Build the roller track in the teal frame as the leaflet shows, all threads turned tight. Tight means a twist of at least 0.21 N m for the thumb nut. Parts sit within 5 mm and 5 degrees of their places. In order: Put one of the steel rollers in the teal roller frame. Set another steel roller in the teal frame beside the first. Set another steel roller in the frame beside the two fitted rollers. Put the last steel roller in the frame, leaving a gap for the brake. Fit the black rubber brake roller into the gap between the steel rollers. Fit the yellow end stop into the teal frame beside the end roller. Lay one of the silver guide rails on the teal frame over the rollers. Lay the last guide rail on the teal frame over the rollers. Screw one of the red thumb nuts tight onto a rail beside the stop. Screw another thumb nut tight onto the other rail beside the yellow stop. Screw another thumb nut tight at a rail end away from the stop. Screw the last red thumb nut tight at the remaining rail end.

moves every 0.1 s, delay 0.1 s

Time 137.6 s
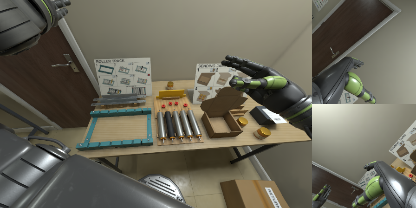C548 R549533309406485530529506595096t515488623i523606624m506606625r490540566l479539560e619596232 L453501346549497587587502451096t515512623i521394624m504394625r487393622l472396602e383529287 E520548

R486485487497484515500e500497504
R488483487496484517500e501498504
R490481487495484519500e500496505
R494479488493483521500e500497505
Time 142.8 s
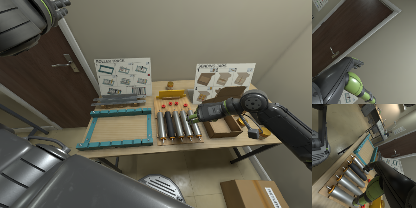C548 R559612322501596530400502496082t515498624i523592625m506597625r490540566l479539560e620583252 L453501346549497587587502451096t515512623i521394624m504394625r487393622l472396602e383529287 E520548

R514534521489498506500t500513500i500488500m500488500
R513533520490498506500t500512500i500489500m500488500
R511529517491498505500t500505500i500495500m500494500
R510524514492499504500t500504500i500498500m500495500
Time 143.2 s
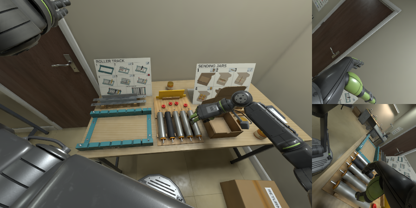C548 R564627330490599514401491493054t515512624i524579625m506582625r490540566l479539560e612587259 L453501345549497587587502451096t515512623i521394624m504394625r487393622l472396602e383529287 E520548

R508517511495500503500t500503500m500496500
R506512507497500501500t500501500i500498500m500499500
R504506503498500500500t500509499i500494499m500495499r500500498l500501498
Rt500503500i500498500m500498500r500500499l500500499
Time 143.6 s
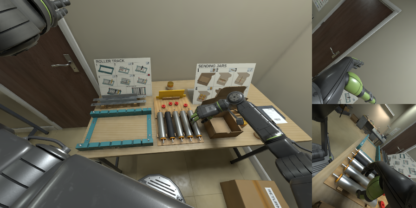C548 R567634334486599506401486493049t515514624i524577625m506579625r490540566l479539560e608588264 L453501345549497587587502451096t515512623i521394624m504394625r487393622l472396602e383529287 E520548

R501500499500500500500t500501500i500502500m500499500r500500501
Rt500497500r500500501
Ri500502500
hold
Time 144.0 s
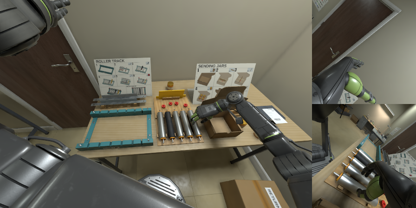C548 R567634334486599506401486493046t515516624i524578625m506577625r490540566l478539559e607588264 L453501345549497587587502451096t515512623i521394624m504394625r487393622l472396602e383529287 E520548

R501500499
R505509501
R508518503
R506522503
R502520502500501500500
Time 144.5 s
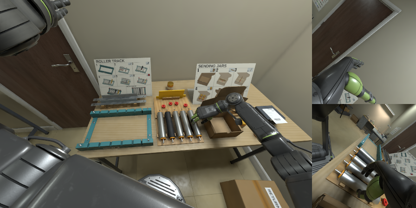C548 R569640335486599506401486493047t515516624i524578625m506577625r490540566l478539559e605590265 L453501345549497587587502451096t515512623i521394624m504394625r487393622l472396602e383529287 E520548

R499517501
R498514500
R499508499
hold
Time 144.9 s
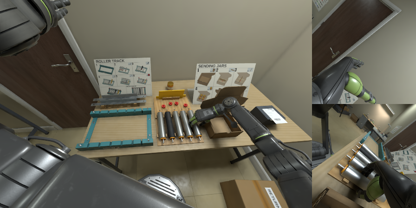C548 R569646336485599506401486494046t515516624i524578625m506577625r490540566l478539559e603592266 L453501345549497587587502451096t515512623i521394624m504394625r487393622l472396602e383529287 E520548

Rm500501500
hold
R500501499
R501497498m501501501
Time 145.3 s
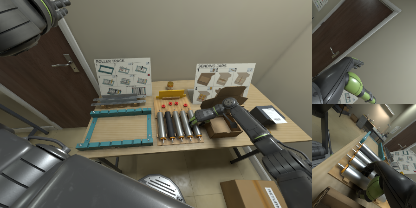C548 R569646336485599506401485494046t515516624i524578625m506577625r490540566l478539559e603592266 L453501345549497587587502451096t515512623i521394624m504394625r487393622l472396602e383529287 E520548

R501493498e505495500
R501491498e505494500
R502492498
R501494499
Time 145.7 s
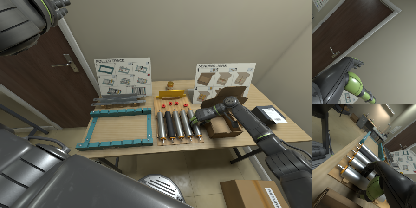C548 R569644336486599506401486494047t515516624i524578625m507578626r490540566l478539559e605591265 L453501345549497587587502451096t515512623i521394624m504394625r487393622l472396602e383529287 E520548

R501496499
hold
hold
hold
R500503500
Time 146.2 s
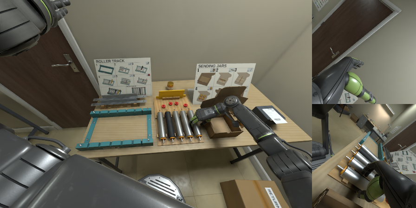C548 R569643336486599506401486494047t515516624i524578625m507578626r490540566l478539559e605590265 L453501345549497587587502451096t515512623i521394624m504394625r487393622l472396602e383529287 E520548

R499506500
R498507500
R499506499
hold
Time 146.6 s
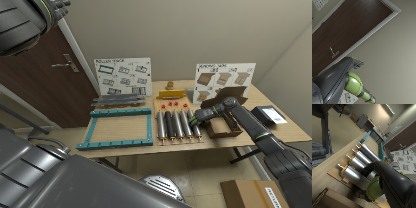C548 R569646336486599506401486494047t515516624i524578625m507578626r490540566l478539559e603591266 L453501345549497587587502451096t515512623i521394624m504394625r487393622l472396602e383529287 E520548

Rm499500499
hold
Rm499500500
Rt500505500i500495500m500496500
R500502499
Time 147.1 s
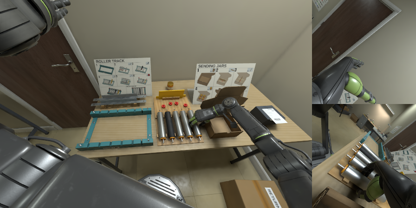C548 R569646336486599506401486494045t515517624i524577625m506577625r490540566l478539559e603592266 L453501345549497587587502451096t515512623i521394624m504394625r487393622l472396602e383529287 E520548

R500503499i500495500m500496500
R501503499t500503500i500501500m500501500
Rt500503500
Rt500503500
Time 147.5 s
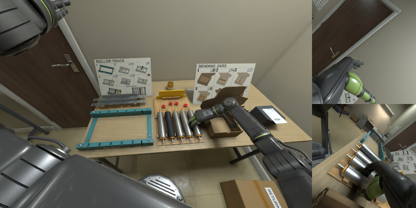C548 R569647337485599506401485494039t515522624i524576625m506576625r490540566l478539559e603592266 L453501345549497587587502451096t515512623i521394624m504394625r487393622l472396602e383529287 E520548

Rt500503500
Rt500503500m500501501
Rt500503500
Rt500499500
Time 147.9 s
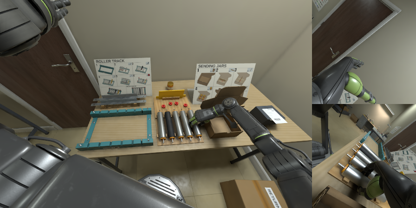C548 R569647337485599506401485494038t515524624i524577625m506577625r490540566l478539559e603592266 L453501345549497587587502451096t515512623i521394624m504394625r487393622l472396602e383529287 E520548

Rt501509498i499494499m500495499r500500498l501500499
Rt502520494i499488498m500489497r500500497l501500497
Rt502528491i498484497m500486496r500500497
Rr500500497l501500497
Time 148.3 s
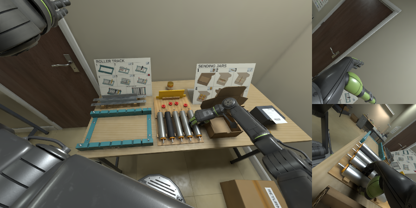C548 R569647337485599506401486494034t515526624i524575625m507575625r490540563l479539557e603592266 L453501345549497587587502451096t515512623i521394624m504394625r487393622l472396602e383529287 E520548

Rt502527491m499486496r500500497
Rr500500497l501501498
Rr500500497l500500498
Rl500500498
Rm500487496r500501497l500500498
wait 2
R500494499i499485497r500501499l500501499
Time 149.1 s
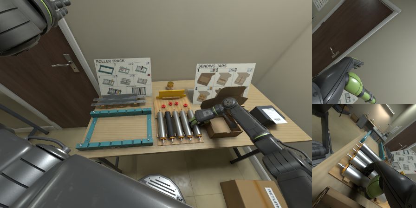C548 R569647337486599506401486494034t515526624i523575625m506575625r490540558l479540552e603592266 L453501345549497587587502451096t515512623i521394624m504394625r487393622l472396602e383529287 E520548

R499487498
R496477496
R491471493501501501500i499486497r499501499l500501499
R480468493501503502500
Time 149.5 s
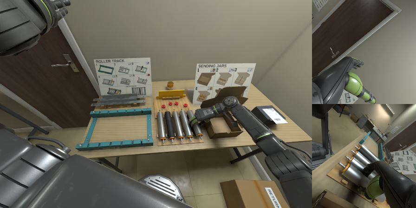C548 R567641335486599506401486495034t515526624i524575625m506575625r490541557l478540552e606590264 L453501345549497587587502451096t515512623i521394624m504394625r487393622l472396602e383529287 E520548

R468470494501505503500e506497495
R459472495501507504500t503528490r500502499l500501500e503499498
R456475496501509504500
R458478497501509504500
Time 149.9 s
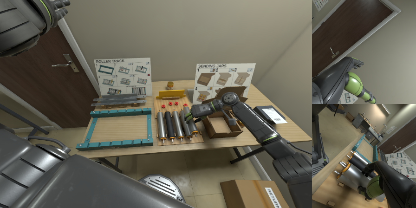C548 R553629334483598508402483503034t515526624i524575625m506575625r490543556l478542551e607590263 L453501345549497587587502451096t515512623i521394624m504394625r487393622l472396602e383529287 E520548

R462480497501507504500
R470483497501506504500
R477486498501505503500
R488491498
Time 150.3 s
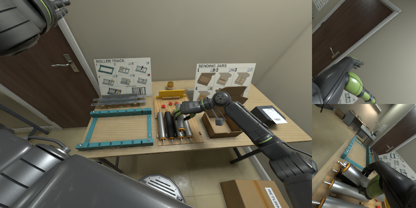C548 R538622334480597511403478513034t515526624i524575625m506575625r490543556l478542551e606591264 L453501345549497587587502451096t515512623i521394624m504394625r487393622l472396602e383529287 E520548

R496496499
hold
hold
B500501501
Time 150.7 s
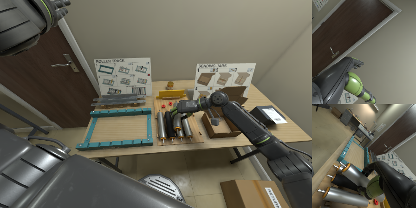C548 R535621334479597511404478514034t515526624i524575625m506575625r490543556l478542551e605591264 L453501345549497587587502451096t515512623i521394624m504394625r487393622l472396602e383528287 E520548

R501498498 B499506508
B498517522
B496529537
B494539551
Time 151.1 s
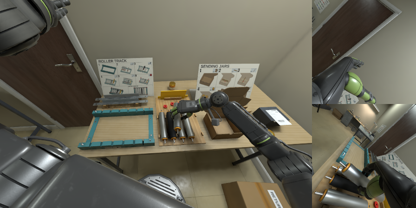C548 R535621334478597511404477514034t516526624i524575625m506574625r490543556l478542551e600591267 L453500345549497587587503451096t515512623i521394624m504394625r487393622l472396602e378529286 E520548

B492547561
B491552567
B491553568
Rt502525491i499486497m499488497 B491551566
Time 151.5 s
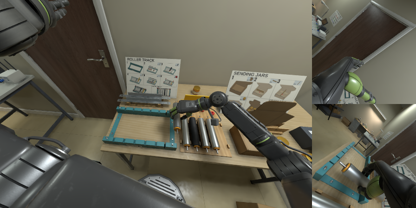C548 R535621333479597511404477514008t517543619i523566623m506566622r490543556l478542551e602591267 L453501345549497587587502451096t515512623i521394624m504394625r487393622l472396602e379529284 E520548

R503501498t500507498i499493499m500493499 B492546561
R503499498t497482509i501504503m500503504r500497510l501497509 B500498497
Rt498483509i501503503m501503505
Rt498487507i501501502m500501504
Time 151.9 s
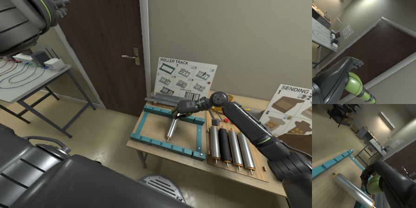C548 R540619333482598511403480514002t516545620i523563624m506562623r490541561l478540555e620591260 L455502345549495587587499451096t515512623i521394624m504394625r487393622l472396602e399525288 E520548

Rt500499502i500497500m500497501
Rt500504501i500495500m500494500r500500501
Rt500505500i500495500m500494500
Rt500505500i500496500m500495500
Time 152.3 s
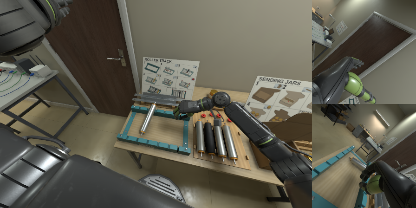C548 R533621334477597512404476514005t515539625i523560625m506559626r490540566l479539560e599591266 L453500345549498587587504451096t515512623i521394624m504394625r487393622l472396602e377530287 E520548

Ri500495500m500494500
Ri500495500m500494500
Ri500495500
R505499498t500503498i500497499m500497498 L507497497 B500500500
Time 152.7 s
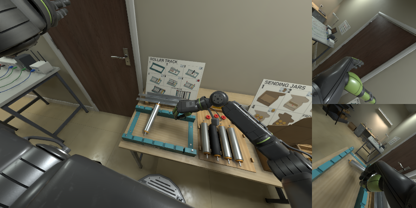C548 R536621334479597511404478514000t515543625i524555626m506552626r490540566l479539560e607591263 L454501345549497587587502451096t515512623i521394624m504394625r487393622l472396602e385527287 E520548

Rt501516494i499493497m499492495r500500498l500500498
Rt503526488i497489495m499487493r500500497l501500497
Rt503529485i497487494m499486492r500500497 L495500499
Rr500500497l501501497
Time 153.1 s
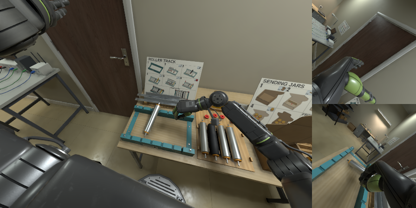C548 R535620334479597512404478514000t515547623i524552625m504549624r490540564l479539558e605591264 L453501345549497587587502451096t515512623i521394624m504394625r487393622l472396602e383529287 E520548

Rt503523487i497488494m500490494r500500497
Rt502515492i497492496m500495497r500500497l500500498
Rt499505497i498496499m500499500r500500497l500500498
Rt498496501i499500501m500506504l500500498
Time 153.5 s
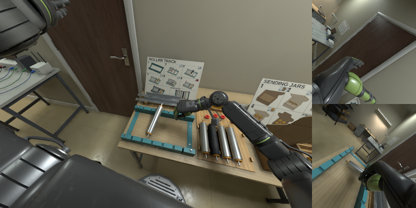C548 R535621334479597511404477514000t516553620i526552625m505542620r490540560l479540555e605591264 L453501345549497587587502451096t515512623i521394624m504394625r487393622l472396602e383529287 E520548

Rt498492502i499501501m501507505r500501497l500501498
Rr500501499
R498500499501500500500t497493502i499500500m500508505
R492502499503502499500t496484503i502507501m500517506r500500502l500500502
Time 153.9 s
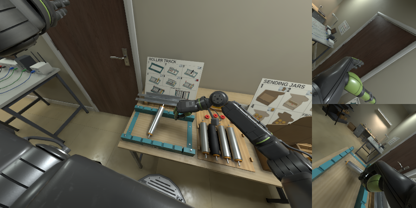C548 R535621334479597512404478514000t517551621i525555626m505542621r490541558l479541553e605591264 L453501345549497587587502451096t515512623i521394624m504394625r487393622l472396602e383529287 E520548

R485505500506505498500t496471503i502516502m500528506r500500504l500499504
R477507501509507498500t496467502i501523501m500531505r500499503l501498504
R471509501511509498500t499475500i500516500m500517500l501498503
R467509501512510497500t500487500i498511499m500512499r500500502l501499503
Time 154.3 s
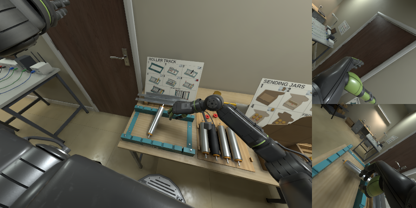C548 R527624335484596523404479520035t513522624i527574628m505570627r490540562l479539556e603595264 L453501345549497587587502451096t515512623i521394624m504394625r487393622l472396602e383529287 E520548

R467510501512510497500t501495500i498503498r500500502l500500502
R468509501512509498500m501504500r500500502
R471509501511508498500t501501501i499499499m501501500r500500502l500501501
R476507502510507498500r500500502
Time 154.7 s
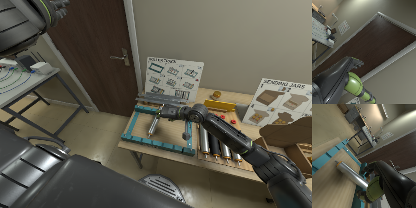C548 R514629337493591540407479530049t514514623i525579626m506578626r490540564l479539559e595602264 L453501345549497587587502451096t515512623i521394624m504394625r487393622l472396602e383529287 E520548

R481505501508506498500
R487503500506505499500t501501500i499499499m500500499
R491502500504503499500
R496501500i499500500
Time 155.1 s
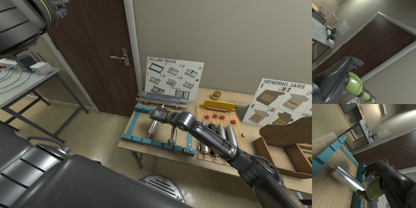C548 R506631339499587549409479535047t515515624i524578625m506578625r490540565l479539559e588608263 L453501345549497587587502451096t515512623i521394624m504394625r487393622l472396602e383529287 E520548

R499500499501501500500
hold
L501499498
hold
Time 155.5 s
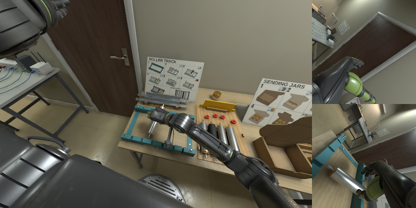C548 R505632339500586550409478536047t515516624i524578626m506578625r490540565l479539559e587608263 L453501345549497587587502451096t515512623i521394624m504394625r487393622l472396602e383529287 E520548

hold
R502507501
R503515503
R503519504500501500500
R502517505
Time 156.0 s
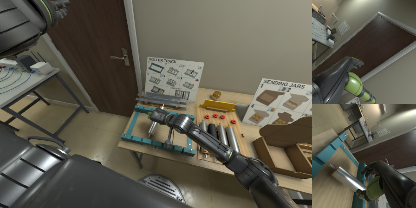C548 R506636340500587550409479536047t515516624i524578626m506578625r490540565l479539559e587610262 L453501345549497587587502451096t515512623i521394624m504394625r487393622l472396602e383529287 E520548

R501515505
R501512505
R500510505
R500508504
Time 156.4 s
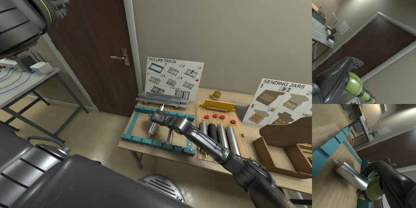C548 R507643343500587550410479537047t515516624i524578626m506578625r490540565l479539559e585610262 L453501345549497587587502451096t515512623i521394624m504394625r487393622l472396602e383529287 E520548

R500504502
hold
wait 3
Rt500505500i500495500m500496500
hold
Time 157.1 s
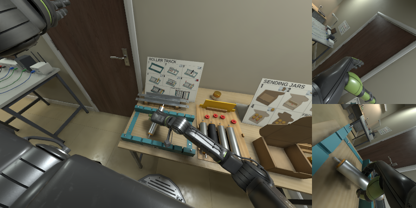C548 R506644344500586550410479537047t515516624i524578626m506578625r490540565l479539559e585610262 L453501345549497587587502451096t515512623i521394624m504394625r487393622l472396602e383529287 E520548

Ri500495500m500496500
Rt500504500i500494500m500496500
Ri500494500m500496500
Rt500499500i500500499m500496500
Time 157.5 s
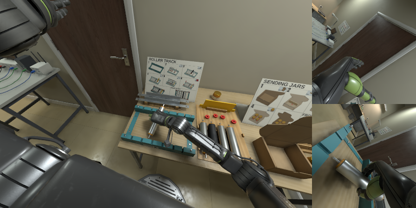C548 R506644344500586550410479537037t515520624i524572626m506573625r490540565l479539559e585610262 L453501345549497587587502451096t515512623i521394624m504394625r487393622l472396602e383529287 E520548

Rt500506499i500497499m500498499
Rt501518496i499491498m500494498r500500498l500500498
Rt502529492i499486497m500490496r500500497
Rt502530491i498485496m500488496l501500497
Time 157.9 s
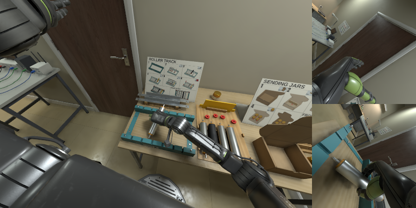C548 R507645344500587550410479537035t515522624i524571625m506572625r490540564l479539558e585610262 L453501345549497587587502451096t515512623i521394624m504394625r487393622l472396602e383529287 E520548

Ri498483496m499486496r500500497
Rr500500497l501501498
Rt503529491l500500498
Rr500500497l500500498
hold
R501497499r500501497l500501498
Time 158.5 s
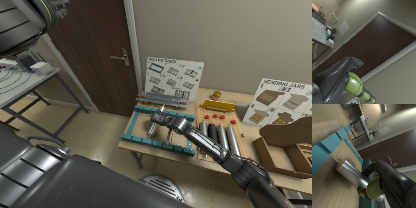C548 R506645344500587550410479537033t515522624i524570626m506571625r491540559l479540554e585610262 L453501345549497587587502451096t515512623i521394624m504394625r487393622l472396602e383529287 E520548

R501492499
R500484499
R498474499499500501500r499501499l500501498
R494468498498498501500
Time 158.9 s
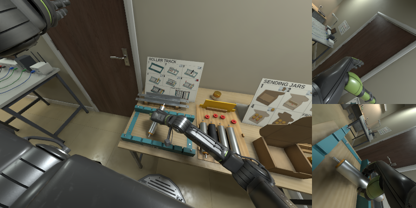C548 R506639344500587549410479537033t515522624i524570626m506570625r490541557l479541552e585609264 L453501345549497587587502451096t515512623i521394624m504394625r487393622l472396602e383529287 E520548

R480469497495495503500
R467475497491491506500r500501499
R460486497489490508500
R461497497489490508500
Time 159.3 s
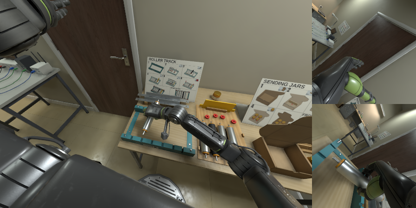C548 R493629343488591539408475530033t515522624i524570626m506570625r490542556l478541551e580603273 L453501345549497587587502451096t515512623i521394624m504394625r487393622l472396602e383529287 E520548

R465505496490491507500
R472507497492492505500
R480507497495494504500e484494509
R486505498497496503500e491491509
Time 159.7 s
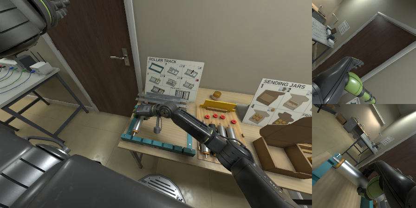C548 R480633342476594525407470522033t515522624i524570626m506570625r490542556l478541551e571600278 L453501345549497587587502451096t515512623i521394624m504394625r487393622l472396602e384529287 E520548

R493503499498498502500e496491508
R497500499e499493506
hold
R501498498
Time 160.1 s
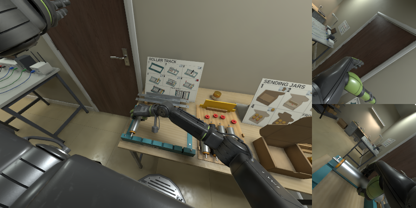C548 R478634342474594523407469521033t515522624i524570626m506570625r490542556l478541551e570598280 L453501345549497587587502451096t515512623i521394624m504394625r487393622l472396602e384528287 E520548

hold
hold
R499504500499500500500e497496503
R497509501e496493506
R497510501e496494505
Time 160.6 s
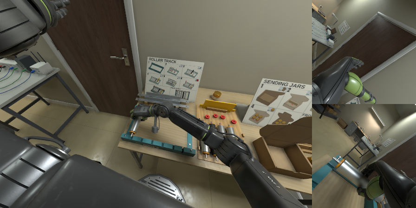C548 R477636342474594522407469521033t515522624i524570626m506570625r490542556l478541551e570596281 L453501345549497587587502451096t515512623i521394624m504394625r487393622l472396602e384529287 E520548

R499509500e498497503
R501508499e499498502
R502508498e499498501
R501506498e498497502
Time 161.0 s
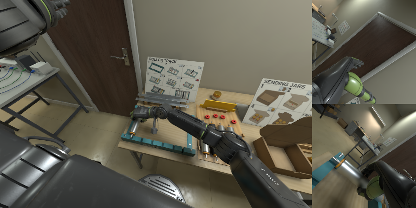C548 R477640343474594522407469522033t515522624i524570626m506570625r490542556l478541551e570595282 L453501345549497587587502451096t515512623i521394624m504394625r487393622l472396602e384528287 E520548

R500506498e498498502
R500505499t501530490r500501500e498498502
R501503499e499497502
R501501498e499497502
